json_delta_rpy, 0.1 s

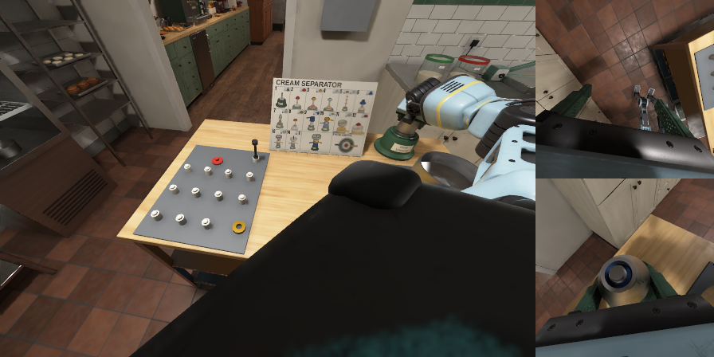R 273 -940 983, 4 -67 -74, -100 -3 -3, 71. L 472 411 1160, 0 0 -100, 0 -100 0, 110. Base. Head -40 48. Camera 139 -50 1376, 51 -43 -74, -64 -77 0

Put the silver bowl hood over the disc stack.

{"right": {"position": {"x": 0.1, "y": 0.0, "z": 0.0}, "rotation": {"roll": -0.2, "pitch": 0.4, "yaw": -0.3}, "grip": 0.55}}
